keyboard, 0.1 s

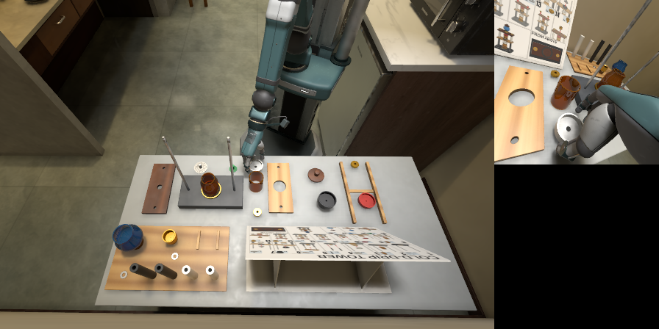R 26 750 472, 17 97 -14, -64 0 -77, 43, tips 16 7 124, 15 87 125, 6 43 74. Base. Camera 787, 0 85 53, 100 1 0

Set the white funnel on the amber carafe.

> f3
